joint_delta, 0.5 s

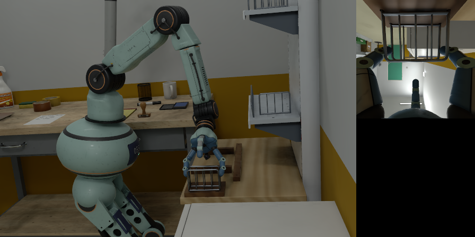R joints 19 44 115 80 -53 -75, 382 -357 862, 0 -85 -53, 87 -26 42, 109, tips 0 -62 146, 55 32 147, -53 31 146. Torso joints 275. Base. Camera 563 -1673 1337, -18 96 -23, 98 16 -9

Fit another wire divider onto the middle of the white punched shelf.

R500500500500500500473t500508502i487491501m516490501
